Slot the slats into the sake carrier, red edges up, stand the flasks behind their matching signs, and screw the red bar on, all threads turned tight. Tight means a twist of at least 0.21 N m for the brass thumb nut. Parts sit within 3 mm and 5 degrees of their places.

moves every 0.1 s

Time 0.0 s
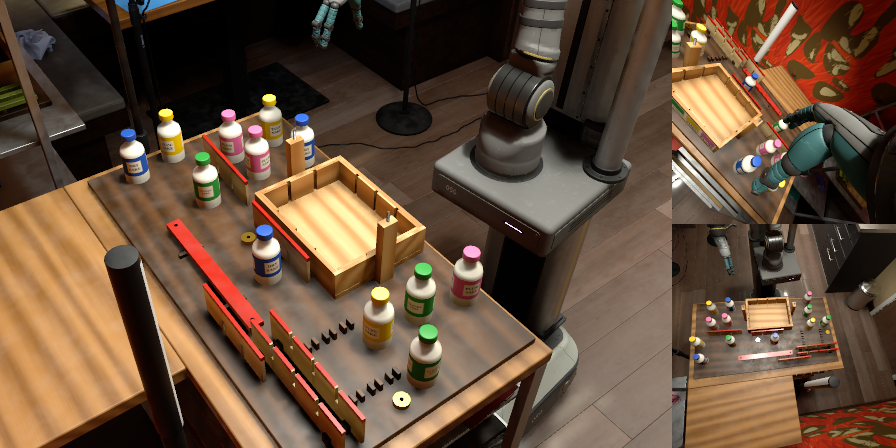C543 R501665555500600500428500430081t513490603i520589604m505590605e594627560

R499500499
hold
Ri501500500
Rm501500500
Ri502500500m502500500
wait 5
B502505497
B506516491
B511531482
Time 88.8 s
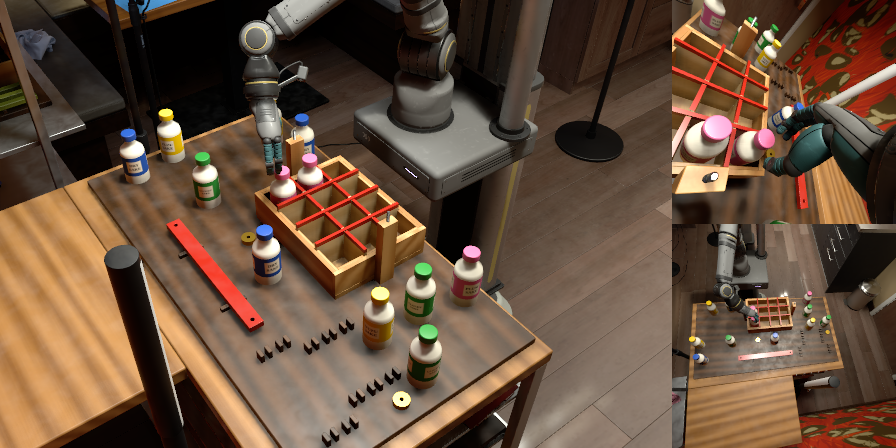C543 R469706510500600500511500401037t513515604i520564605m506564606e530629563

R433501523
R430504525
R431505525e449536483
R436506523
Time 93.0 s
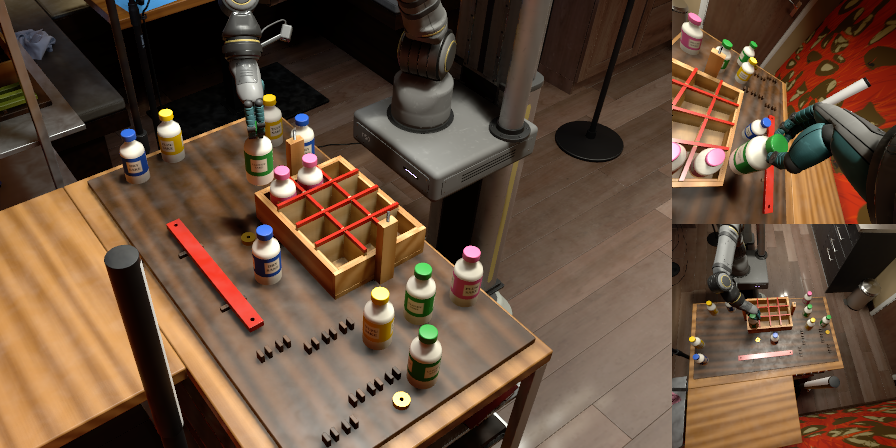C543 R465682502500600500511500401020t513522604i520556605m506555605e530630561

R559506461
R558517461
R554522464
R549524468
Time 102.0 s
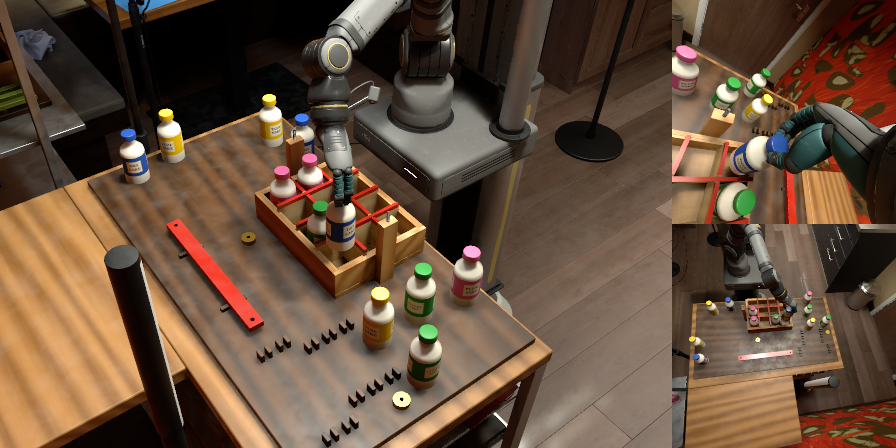C543 R502692471500600500511500401021t513522604i520556605m506555605e542629558

hold
hold
hold
hold
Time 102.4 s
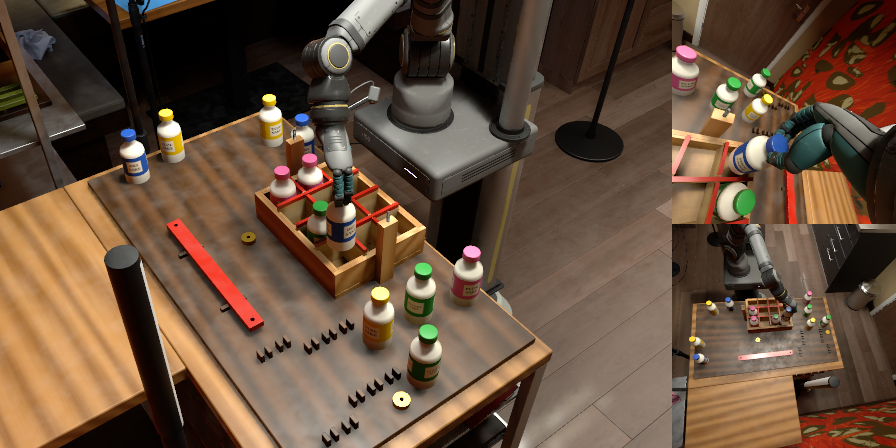C543 R502692471500600500511500401021t513522604i520556605m506555605e542629558

hold
R499502501
R499506500
R499515500
R499523500
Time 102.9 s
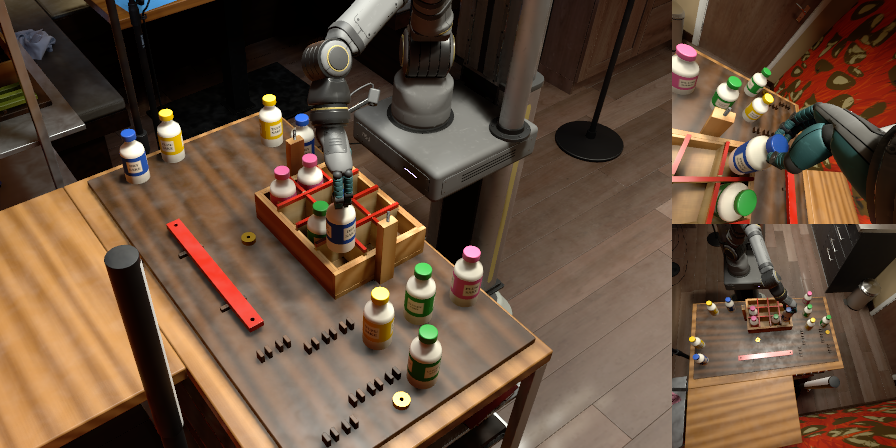C543 R502694471500600500511500401021t513522604i520556605m506555605e542629558

R499531501
R499534501
R499534501
R499530501
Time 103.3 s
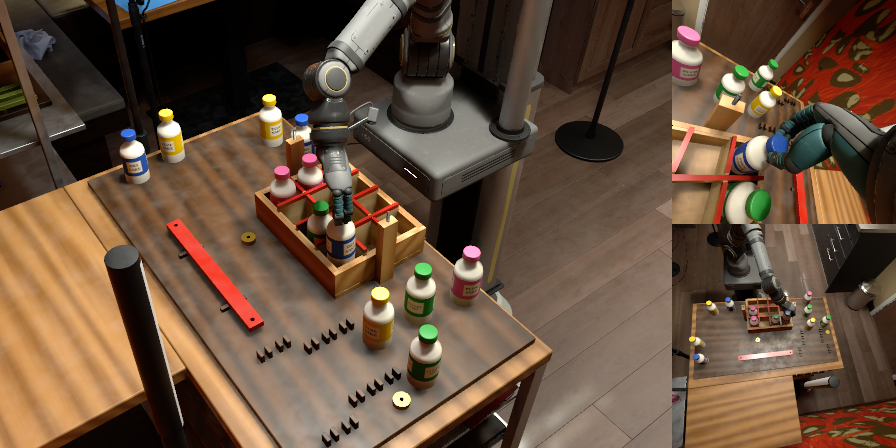C543 R502704471500600500511500401021t513522604i520556605m506555605e541631555

R499524501
R499517501
R499511501
R499507500t503522493i499489497m499489496
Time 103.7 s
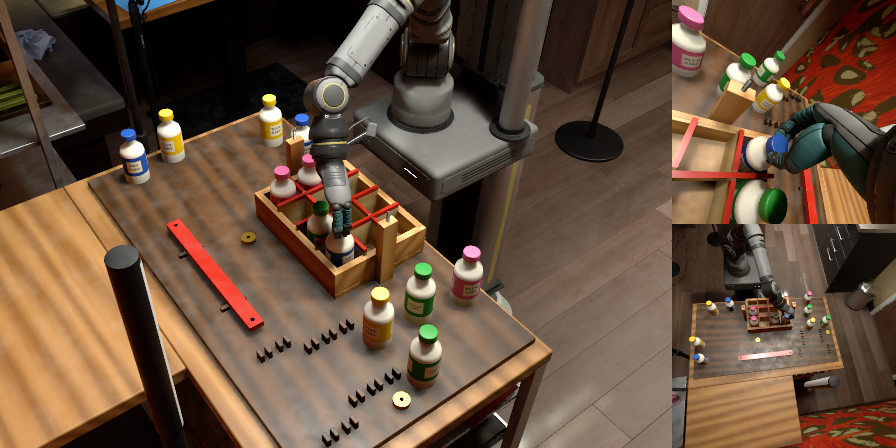C543 R502711471500600500511500401021t513522604i520556605m506555605e540632553

Rt501508498i500496499m500496499
R499502501t500499500i500501500m500501500
Ri499501500
Rt500499500i499502500m500502500
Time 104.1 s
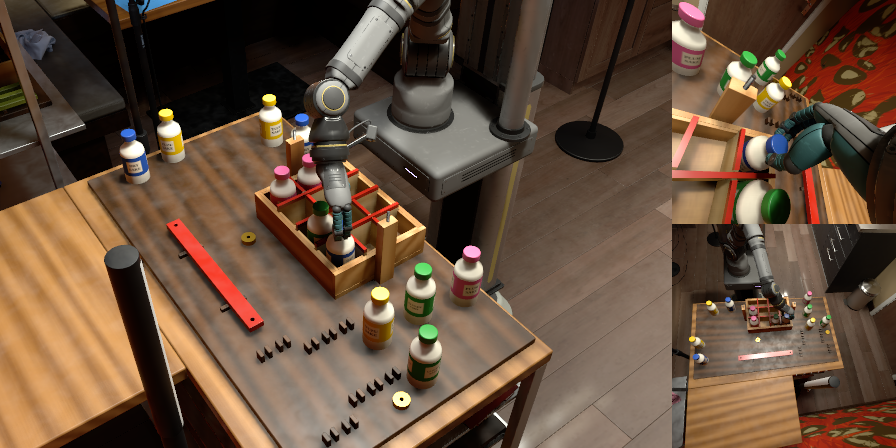C543 R502711471500600500511500401024t513520604i520557605m506556605e540632553

Rt500498500i500502500m500502500
Rt500495500i500506500m500506500
Rt500494500i500507500m500506500
Rt500496500i500504500
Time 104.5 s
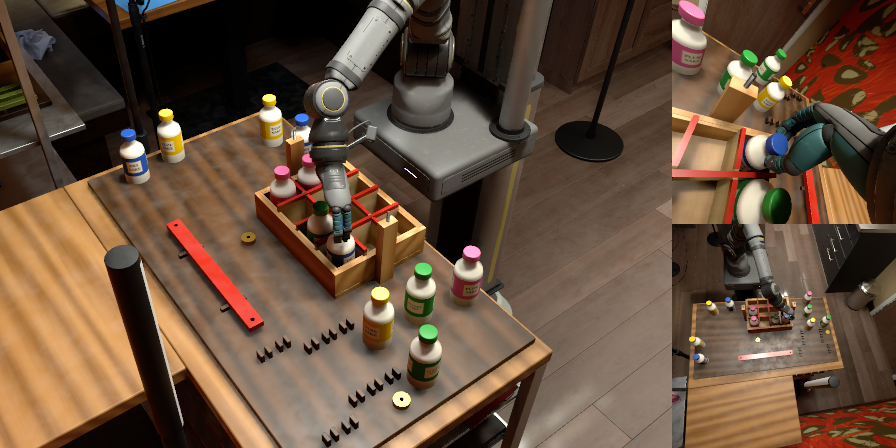C543 R502712471500600500511500401034t513516604i520563605m506562605e540632553

Rt500499500i500501500
hold
R500498500
R500490500
R500482499
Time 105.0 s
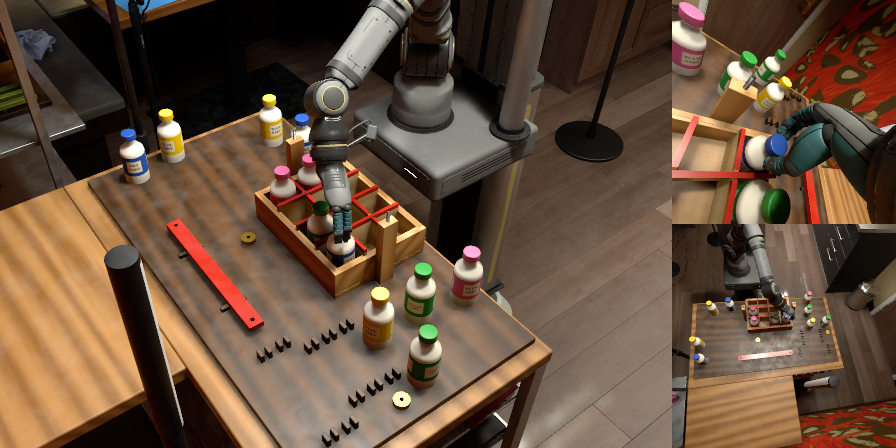C543 R502711471500600500511500401036t513515604i520564605m506564605e540632553

R504478491
R509480480
R516487463
R522495449
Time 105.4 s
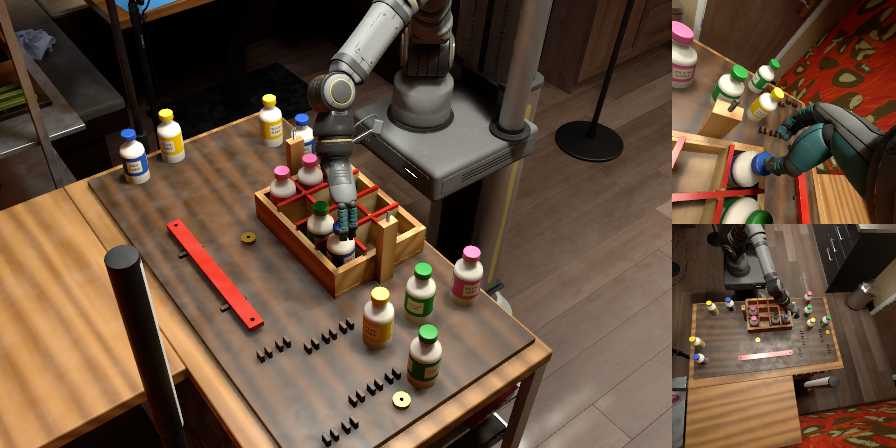C543 R504705467500600500511500401036t513515604i520564605m506564605e541632552

R527501439e509526461
R529505436e509532457
R528506437e508535458
R526506443e506536462
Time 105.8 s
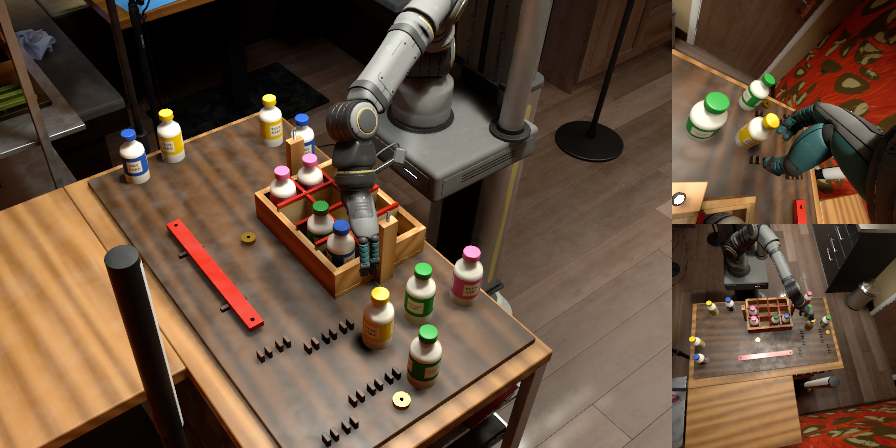C543 R513706446500600501511501401036t513515604i520564605m506564605e543641540

R521508456
R514509470
R507507484
hold
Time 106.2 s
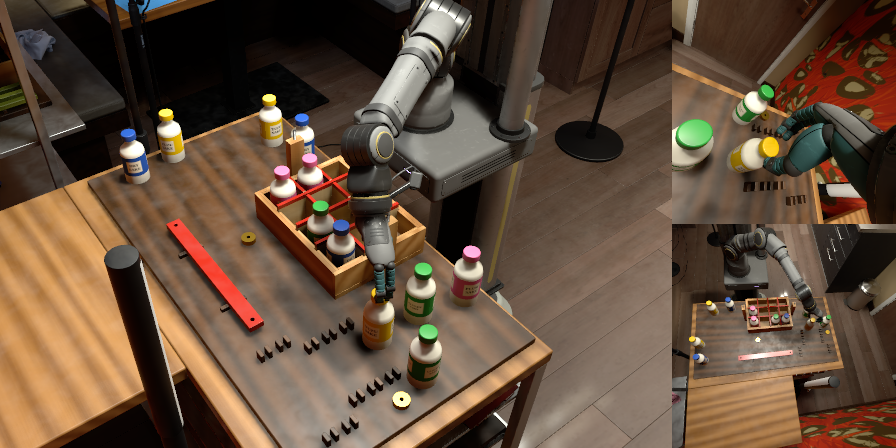C543 R518709436500600501511501401036t513515604i520564605m506564605e544649532

hold
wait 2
R500505500
R500510500t500503500i500497500m500497500
R499515500t500505500i500495500m500494500
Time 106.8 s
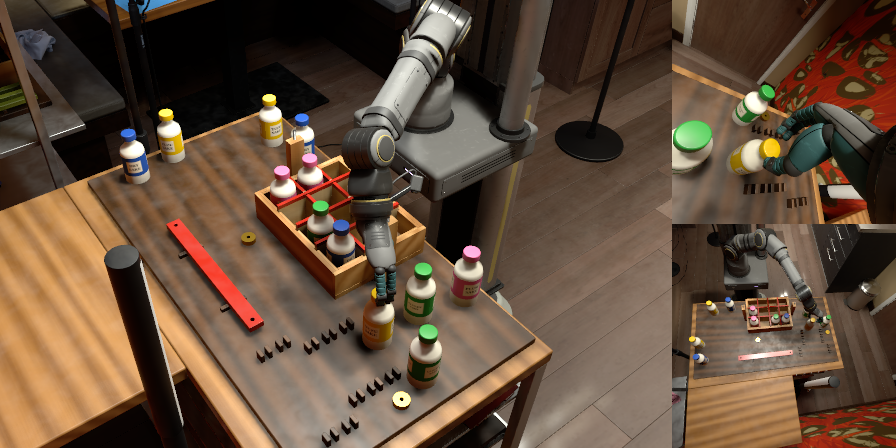C543 R518710436500600500511500401035t513515604i520563605m506563605e544650532

R499516500t500505500i500495500
R499512501t500504500i500495500m500494500
Rt500504500i500495500m500494500
Rt500499500i500495500m500494500
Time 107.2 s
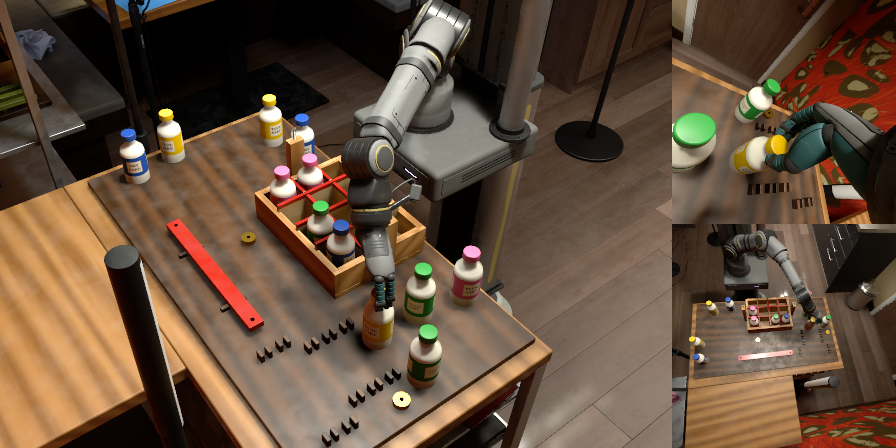C543 R518714435500600500511500401025t513520604i520558605m506557606e544651531

Rt499500500i500499500m500499499
Rt501512497i499496498m499495497
Rt502524493i499492497m499491496
Rt503530488i498487495m499486494
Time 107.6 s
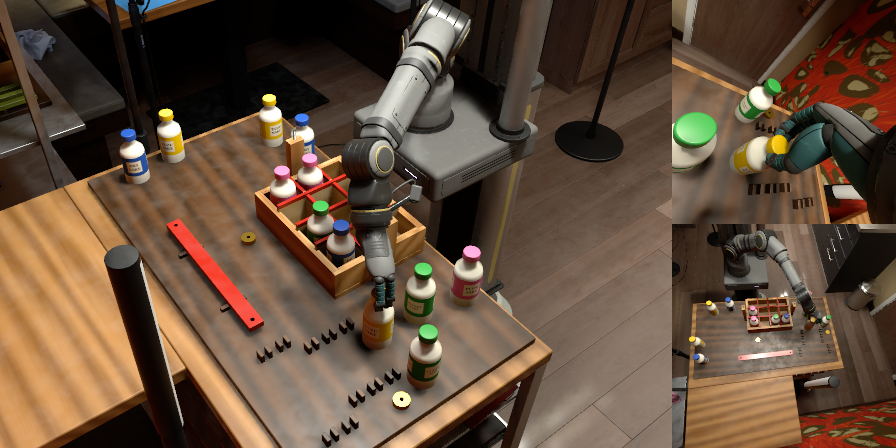C543 R518714435500600500511500401022t513520604i520555605m505555605e544651531

Rt503528489
Ri498486496m499485494
hold
R499498500
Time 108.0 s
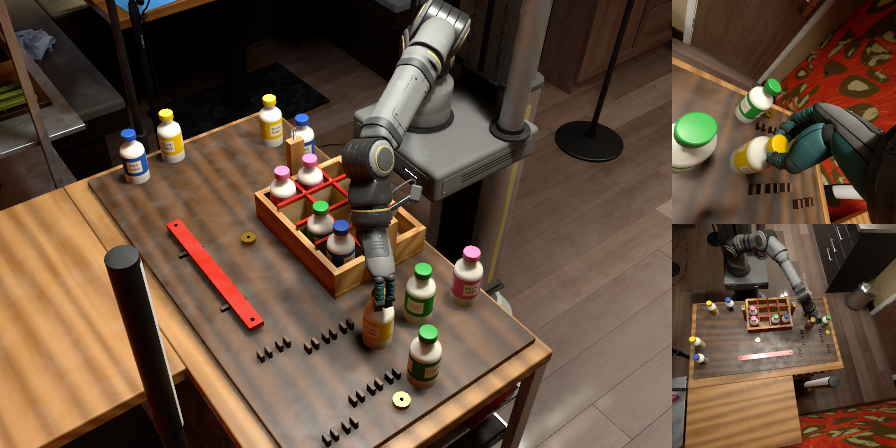C543 R518714436500600500511500401021t513522604i519555605m504555605e544650531

R499492500
R499483501
R498469504499499500500
R497458509
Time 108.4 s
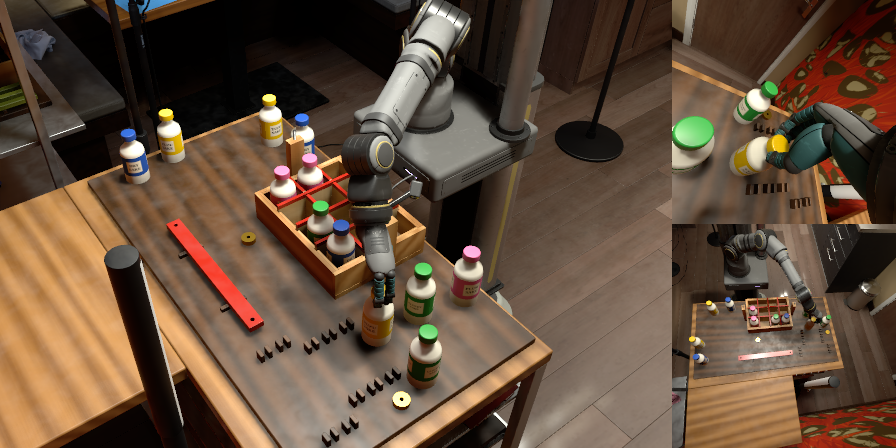C543 R518712435500600500511500401020t514522604i520555605m504555605e544650532

R493451522500497500500
R488448536500496500500
R485447548500495500500
R483448555500494500500
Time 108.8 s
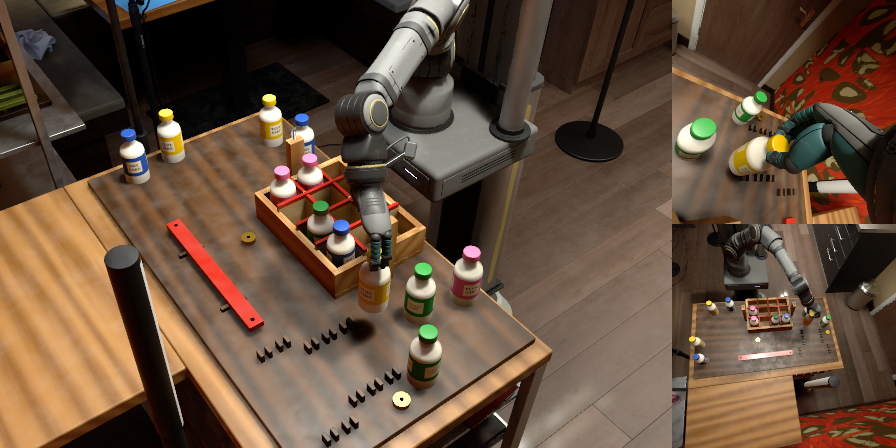C543 R515697444500600499514499401020t514522604i520555605m504555605e543641539

R482449558500494500500t501527490e499467544
R481453561501493500500
R480462566501493499500
R479473570501492499500
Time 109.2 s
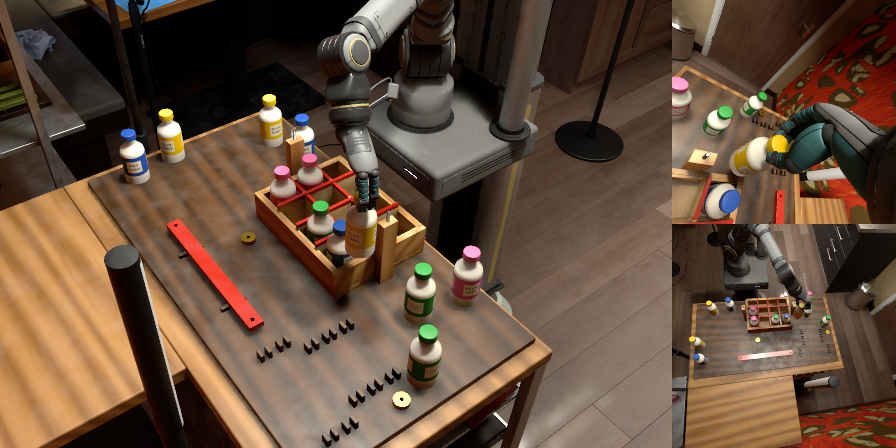C543 R510682461500600499521500402020t513522604i520555605m504555605e543632553

R477485574500492499500
R477494575500492500500
R477504575500492500500
R478513574501492500500
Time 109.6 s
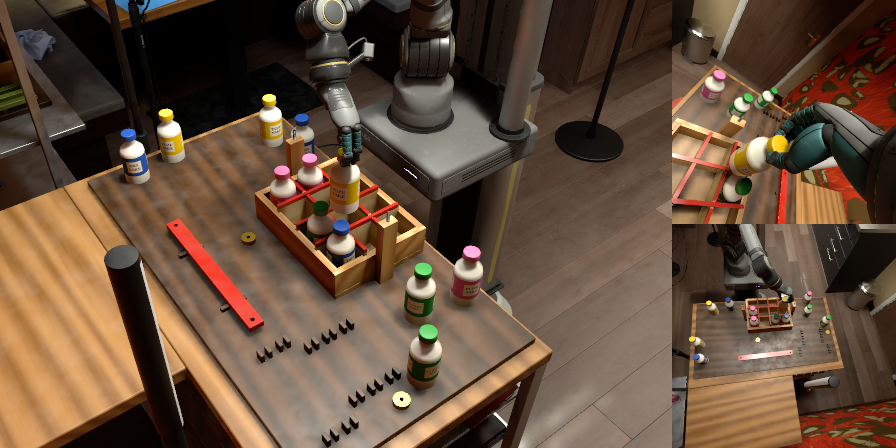C543 R503679483500600499528499404020t513522604i520555605m504555605e541626569

R480524568501492500500
R482531560501493500500
R486533544t500527489i498486495m501486494
R491529528
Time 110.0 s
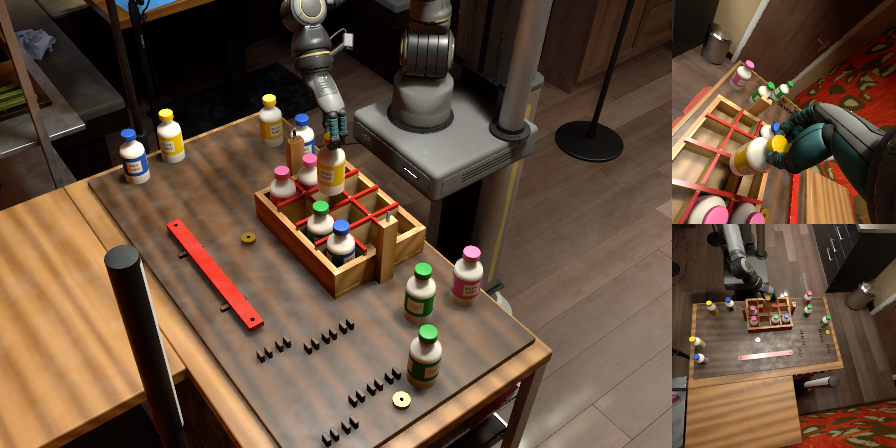C543 R498687502500600499535499406021t513522604i519555605m505555605e540625579

R495520514
R498511506501499500500
hold
hold
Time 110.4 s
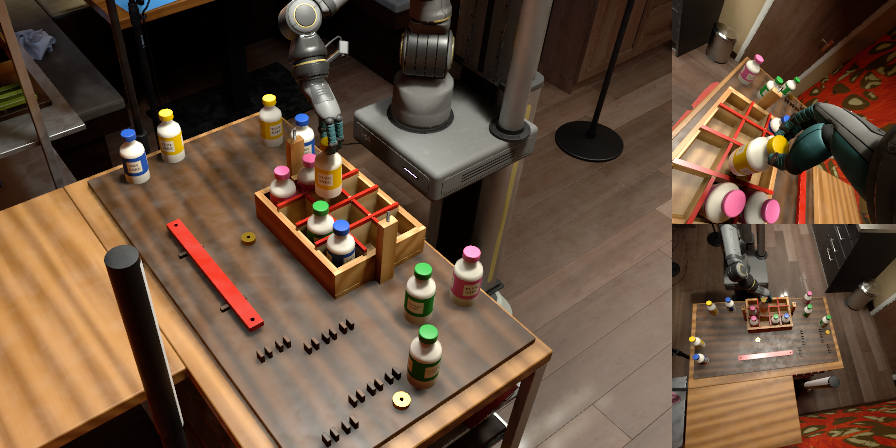C543 R497692505500600500536500407021t511522604i519555605m506556606e540625579

hold
Rt504527489
hold
R499502501498500500500
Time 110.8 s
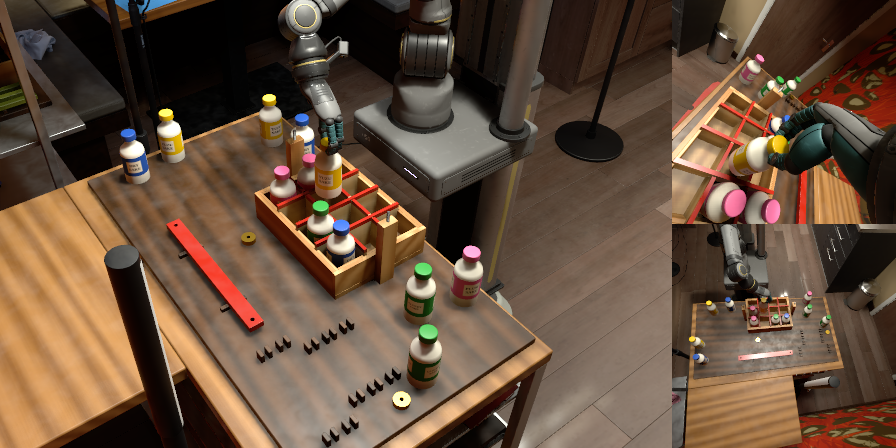C543 R497692505500600500537500407021t511522604i519555605m506555606e540625579

R499506501
R499515501497500500500
R500523501
R500531501t505528489
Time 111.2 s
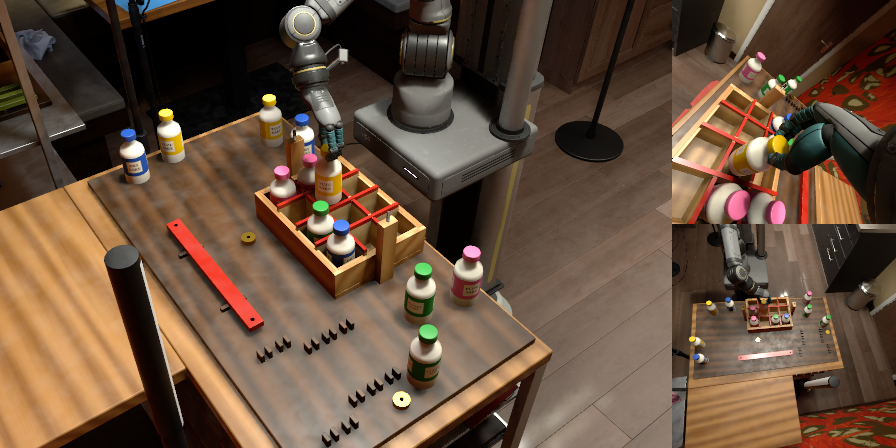C543 R497697505500600498537498407021t511522604i519555605m506555606e540625578

R499535501
R499534500
R499531500
R500524500
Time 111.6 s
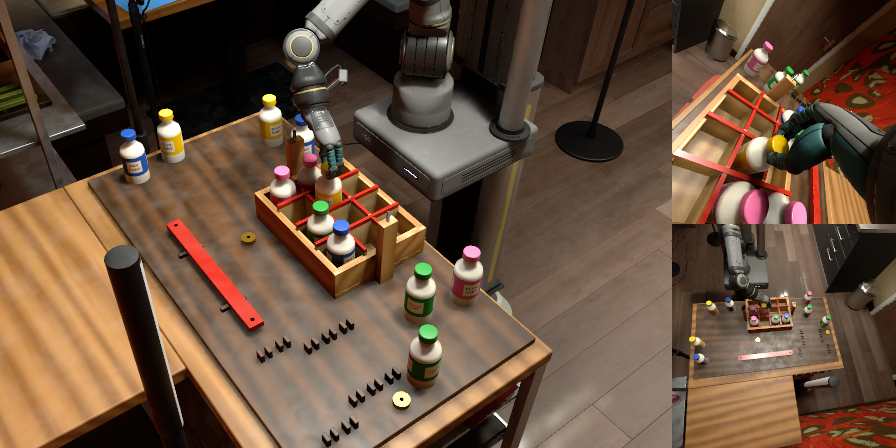C543 R497707505500600497537497407021t512522604i519555605m506555606e539625573

R500517501
R499511501
R499507501t503521493i499490497m499489495
Rt501507498i500496499m500496498
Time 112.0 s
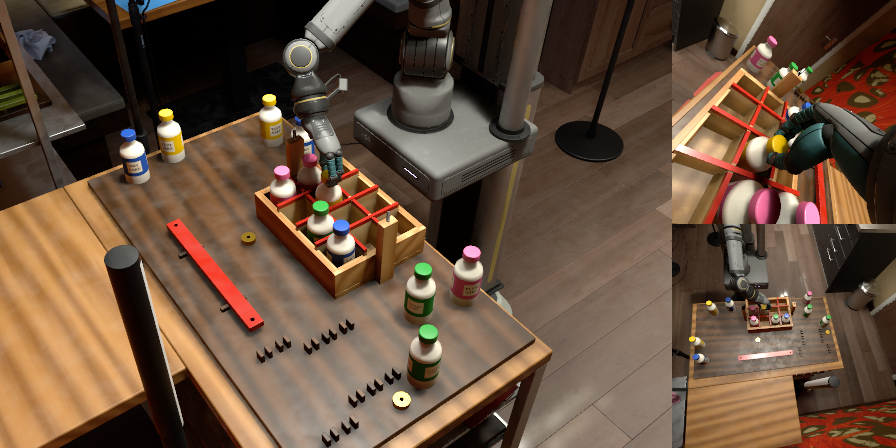C543 R497711505500600497537497407021t512521604i520555605m506555605e538626571

R500502500t500499500i500501500m500501500
Rm500501500
R499502500t500499500i499502500m500502500
Rt500498500i499502500m500502500
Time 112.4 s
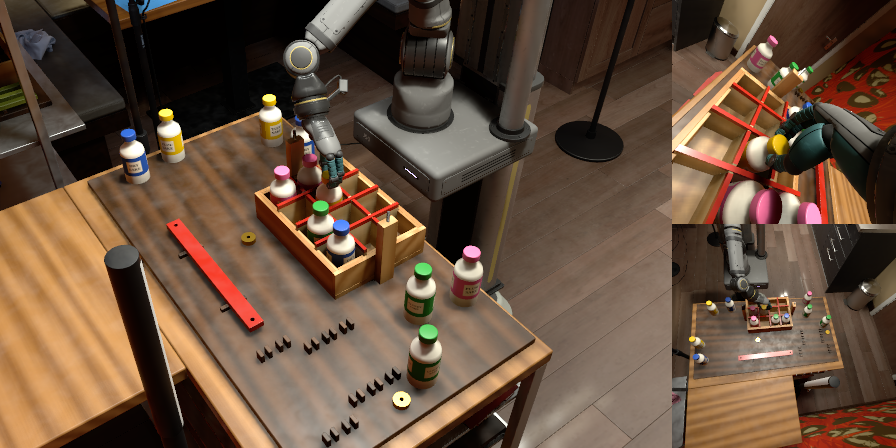C543 R497712505500600497537498407026t512519604i519558605m506558606e538626570

Rt500495500i500506500m500506500
Rt500495500i500507500m500507500
Ri501505500m499505500
Rt500499500i501502500m499501500
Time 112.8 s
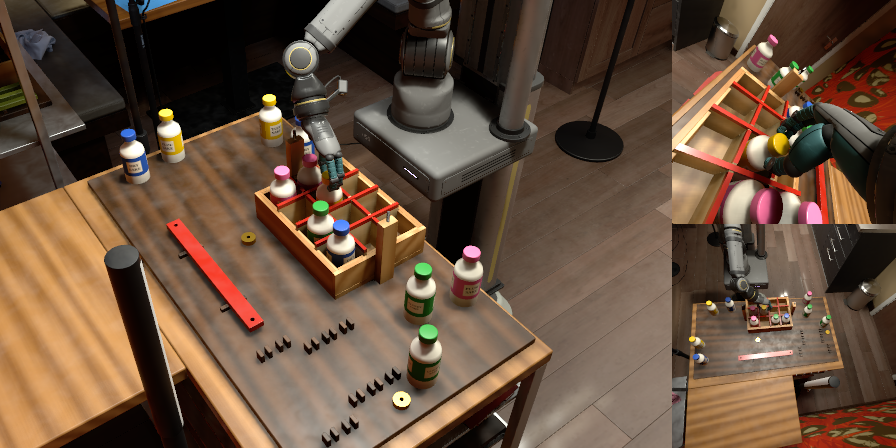C543 R497712505500600497537498407037t512515604i520564605m505564606e538626570

hold
R500498500
R500490500
R501481499
R505476492
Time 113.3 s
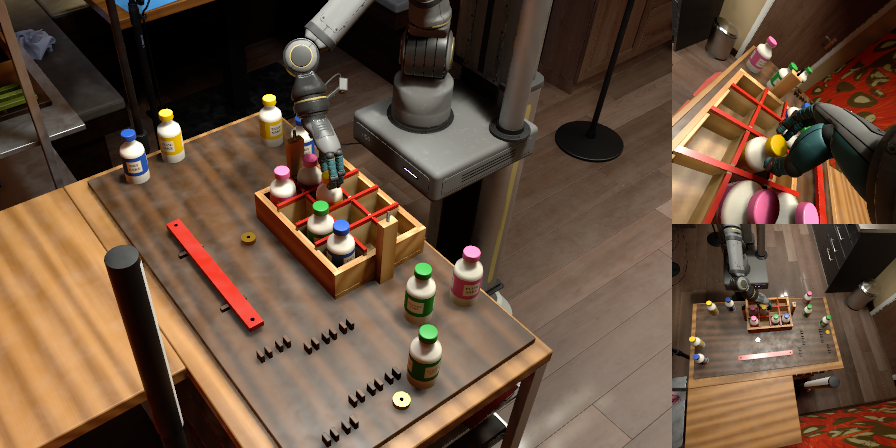C543 R497710505500600497537497407036t512515604i520564605m505564606e538626571

R512475482
R522477467501500500500
R530479455
R536480447
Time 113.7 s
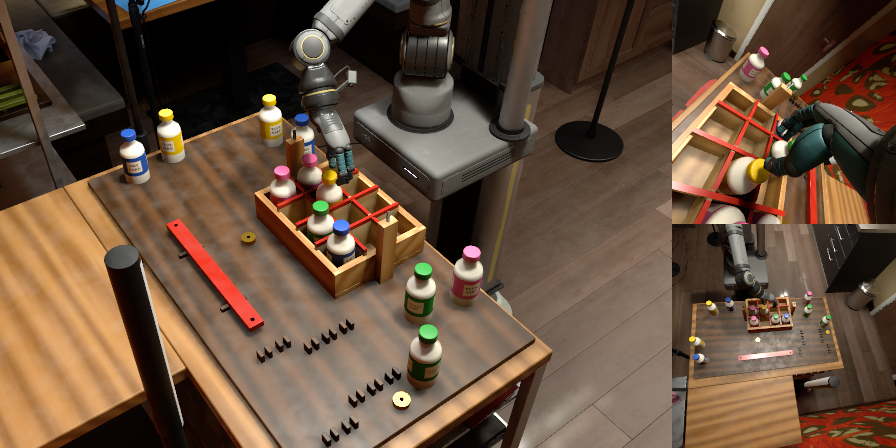C543 R502703498500600498537498407036t512515604i520564605m505564606e540625573

R539482444
R540483442e510505475
R540485442500500500500
R541490441
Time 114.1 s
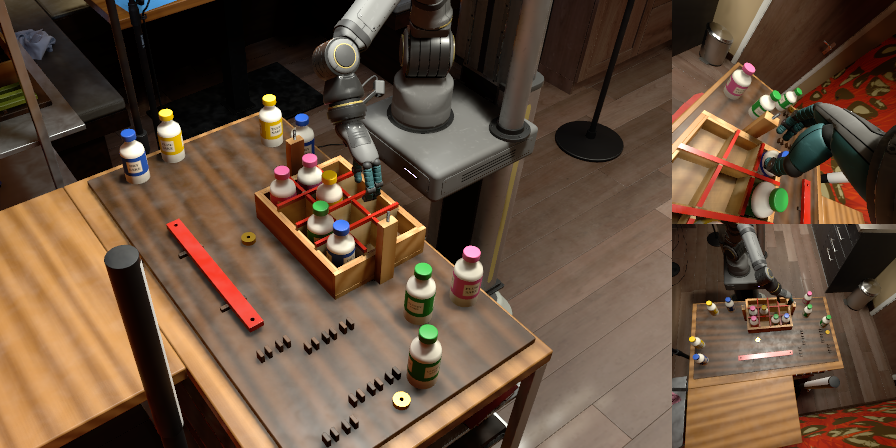C543 R512698483500600499537499407036t512515604i520564605m505564606e542627566

R541496441
R540506442500500499500
R539516444
R536525448
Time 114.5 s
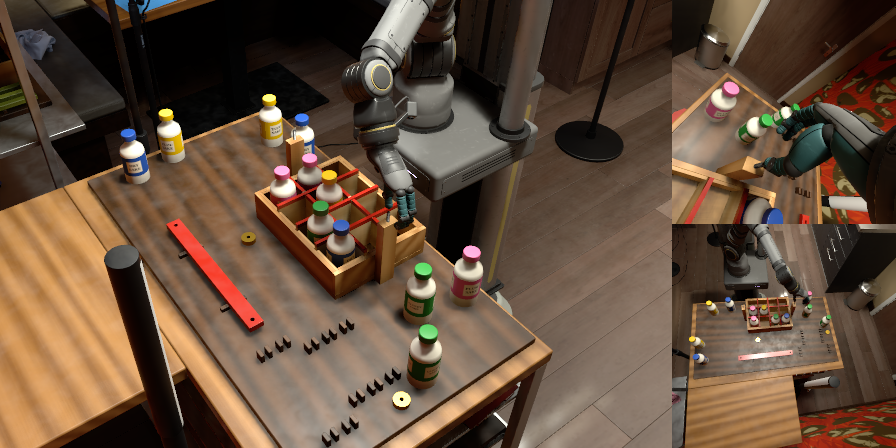C543 R526698463500600500537500407036t512515604i520564605m505564606e546631555

R532531454500501500500
R525530464
R517526476
R509516487
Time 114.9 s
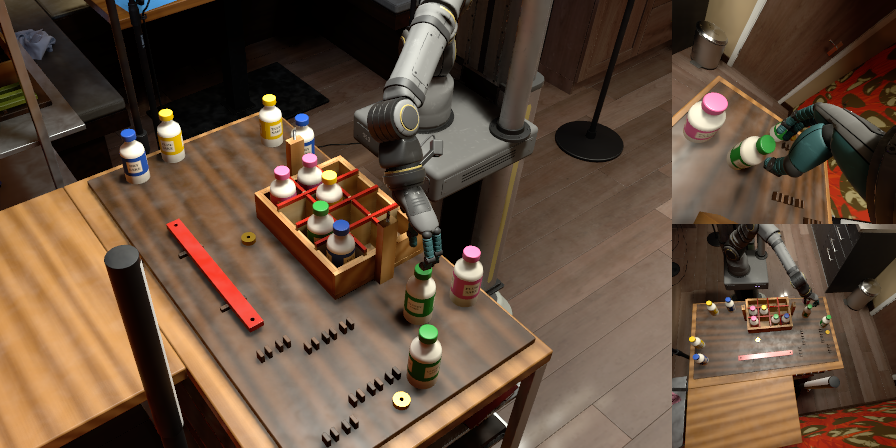C543 R534706451500600500536500407036t512515604i520564605m505564606e548637544

R503509495
hold
R499501500
hold
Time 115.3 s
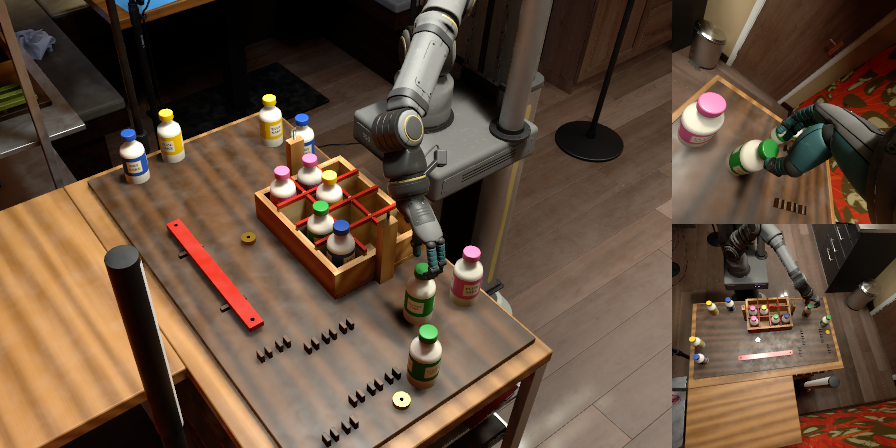C543 R536709449500600500536500407036t512515604i520564605m505564606e549638543

hold
R499505501
R499510501t501503501i500497500m500497500e503503496
R499515501t501505501i500495500m500494500
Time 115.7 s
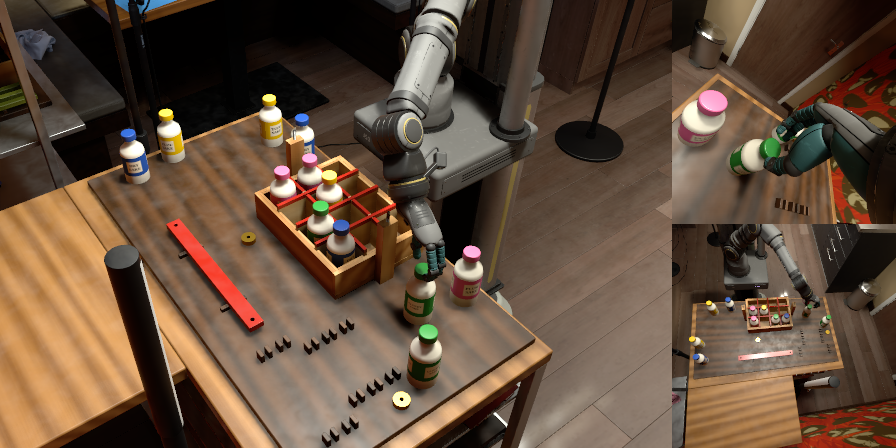C543 R536710449500600500536500407035t512515604i520564605m505563606e549639542

R499515501t500505500i500495500
R499511501t500506500i500495500m500494500
R499507501t500506500i500495500m500494500
Rt500500499i500495500m500494500
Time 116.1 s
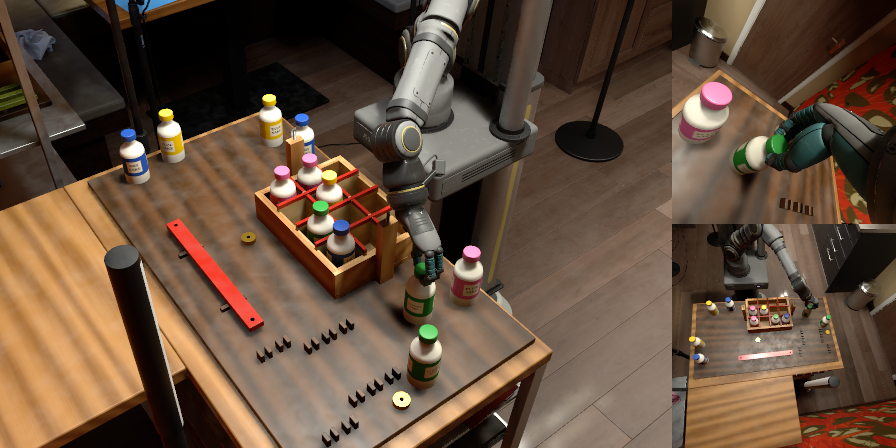C543 R536714449500600500536500407024t513520605i520557605m505556606e549640541

Rt500502499i500499500m500498499
Rt501513496i499495498m500494497
Rt502525492i498491497m500490495
Rt504532488i498486495m499486494
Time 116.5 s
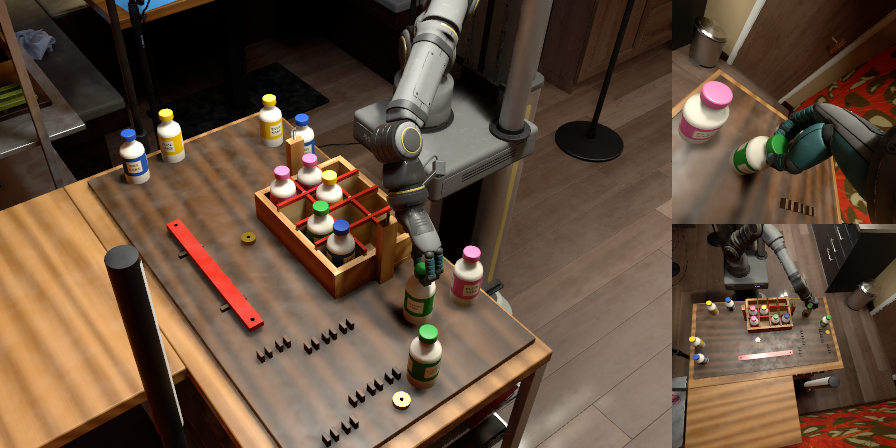C543 R536715449500600500536500407021t512521604i520555605m505555605e549640541

Rt504530489
hold
hold
R500492500
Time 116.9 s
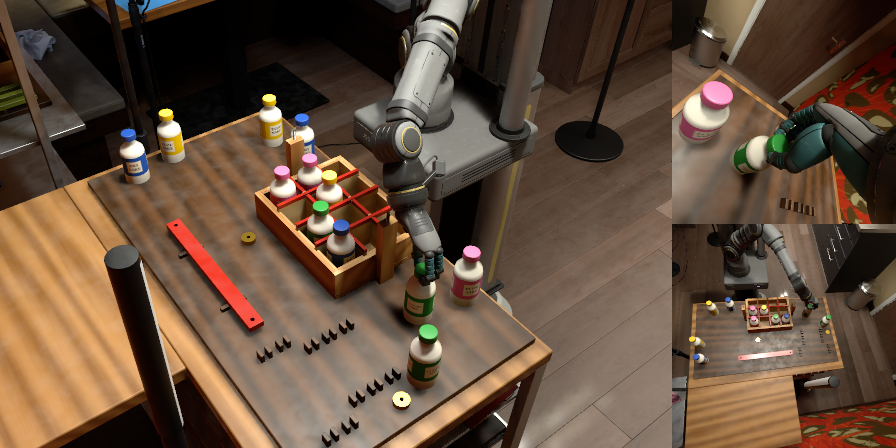C543 R536715449500600500536500407020t513522604i520555605m504555605e549640541

R500484500
R499468502500499500500t503526490i498488496m501488495
R497454506t503527489i498487496m501487494
R494443514500498500500t502525491i498488496m500488495
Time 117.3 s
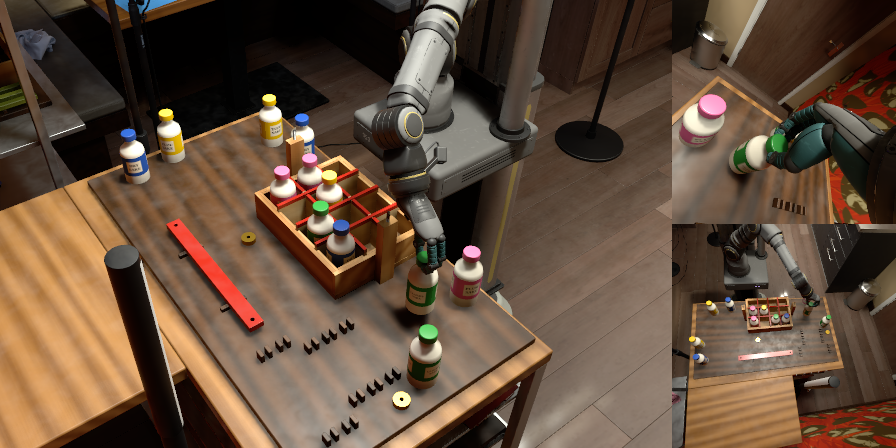C543 R536708449500600500537500407020t513522604i521556605m505555605e549638543

R491437523500497500500t502528489i498487496m499487494
R490434529500496500500t503529488i497486495
R488433533500495499500
R487435536500495499500m500486493
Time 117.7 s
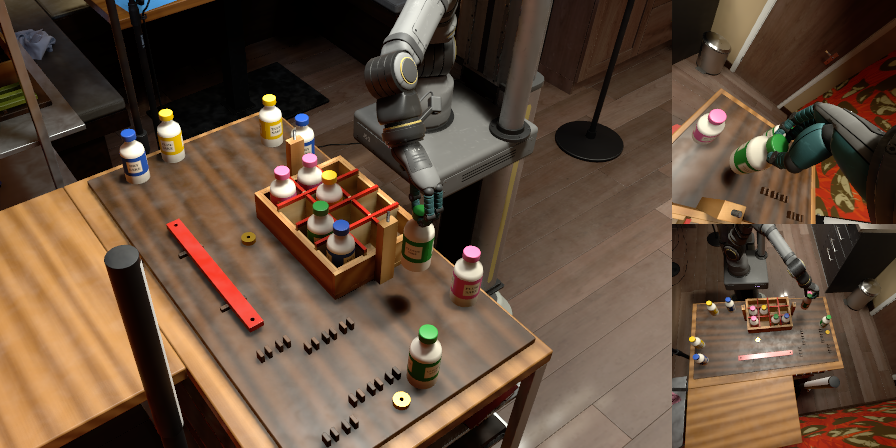C543 R533687458500600499541499409020t513523604i520556605m504555605e548632552

R486439540500494500500m500486494
R484452547501493500500
R481468554501492500500
R479491559501492500500
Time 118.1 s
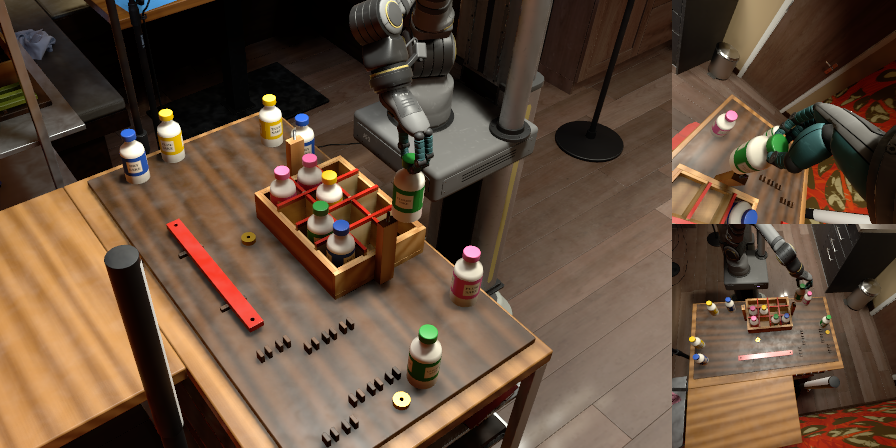C543 R529673469500600500546500411020t513523604i520556605m504555605e545627563

R478511561500492500500
R479528561500491500500
R480537559500491499500
R481540556501492500500
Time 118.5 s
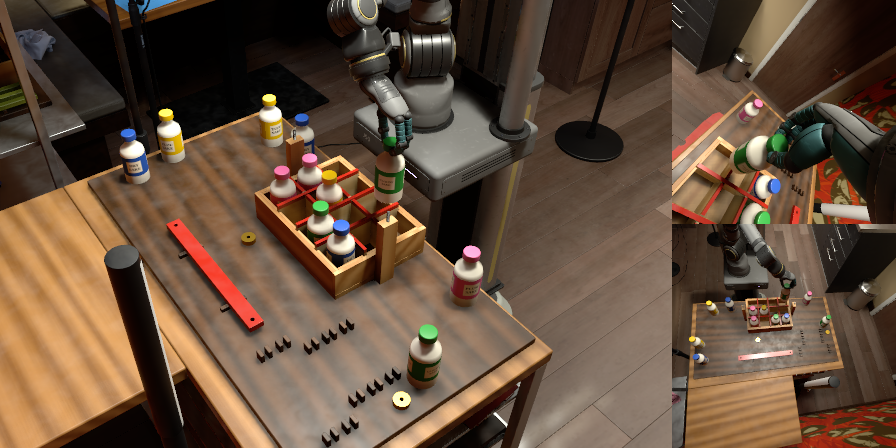C543 R522680489500600499554499416020t513523604i520556605m504555605e542625577

R483539551501493500500t502528489m501486494
R487534539501495500500
R492528526501496500500
R495518514
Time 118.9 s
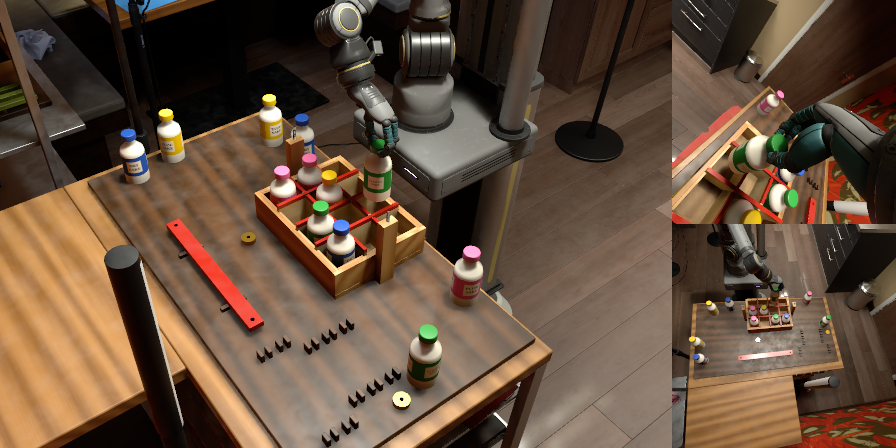C543 R518691501500600500559500419020t513522604i520556605m506555605e541624584

R498510506
hold
hold
hold
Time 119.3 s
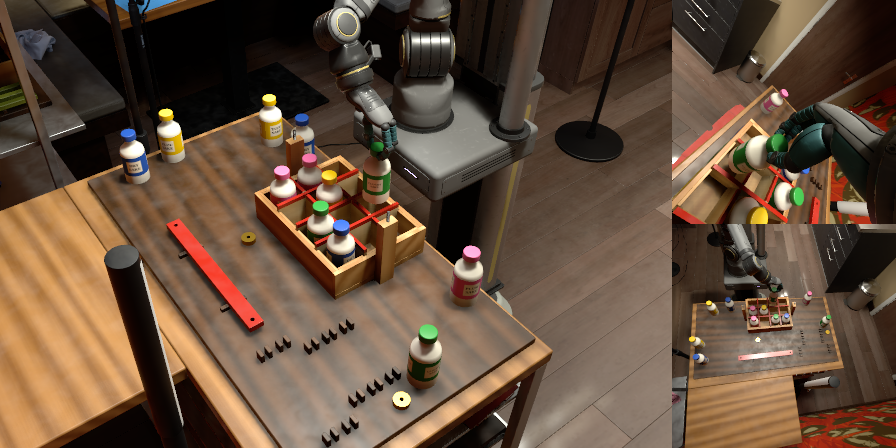C543 R518693502500600500560500420020t513522604i520556605m506555605e541624584

hold
R498502500
R498506499
R498514499
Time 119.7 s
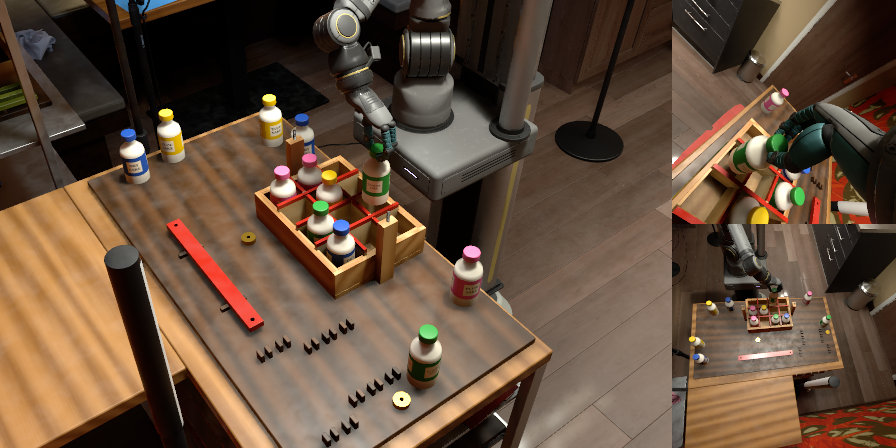C543 R518693502500600500560500420020t513522604i520556605m506555605e541624584

R498523500
R498531500
R499535501
R499534500
